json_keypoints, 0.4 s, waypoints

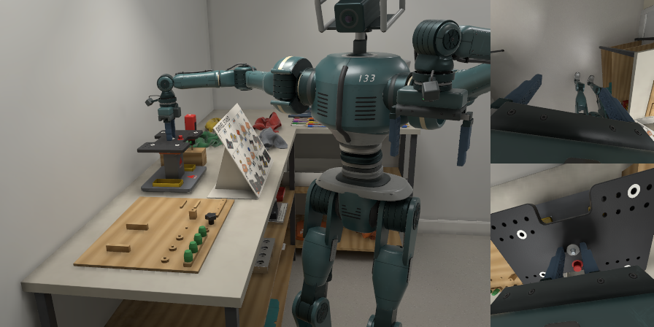R 75 -746 190, 1 1 -100, -90 -43 -1, 30. L 476 325 392, 0 0 -100, 0 -100 0, 110. Base. Camera 1353 554 673, -76 -56 -32, -58 81 -4
{"right": {"points": [73.8, -746.5, 310.2, 97.1, -735.0, 190.4, 52.1, -756.3, 190.0]}, "left": {"points": [476.3, 325.5, 511.8, 476.3, 260.4, 391.8, 476.3, 390.4, 391.8]}, "base": [0.0, 0.0, 0.000]}

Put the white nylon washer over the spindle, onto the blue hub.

{"right": {"points": [72.9, -747.0, 313.3, 97.3, -734.8, 193.5, 49.9, -757.1, 193.0]}, "left": {"points": [476.2, 325.3, 511.8, 476.2, 260.3, 391.8, 476.3, 390.3, 391.8]}}
